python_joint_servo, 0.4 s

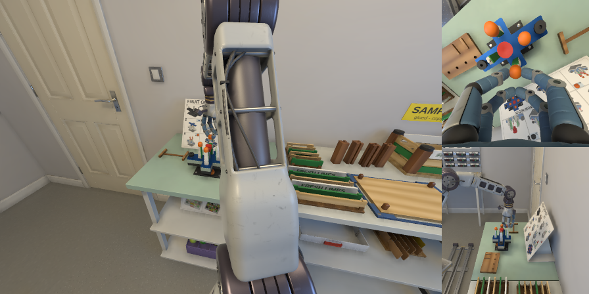R joints 43 26 90 0 65 -39, 734 -393 181, -1 0 -100, 100 -6 -1, 17, tips 19 -16 147, 18 17 147, -18 6 143, -18 -6 144. Torso joints 315. Base. Head -52 31. Camera 295 119 511, 52 -68 -51, -79 -61 0
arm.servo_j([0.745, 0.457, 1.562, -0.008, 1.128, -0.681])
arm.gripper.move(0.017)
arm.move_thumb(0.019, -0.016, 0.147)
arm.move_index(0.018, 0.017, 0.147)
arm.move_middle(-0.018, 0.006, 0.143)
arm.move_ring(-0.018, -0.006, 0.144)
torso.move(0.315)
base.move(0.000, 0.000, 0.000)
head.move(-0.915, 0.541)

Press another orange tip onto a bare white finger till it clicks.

arm.servo_j([0.744, 0.467, 1.575, -0.008, 1.107, -0.687])
arm.gripper.move(0.002)
arm.move_thumb(0.019, -0.004, 0.142)
arm.move_index(0.018, 0.000, 0.140)
arm.move_middle(-0.018, -0.002, 0.140)
arm.move_ring(-0.018, 0.002, 0.140)
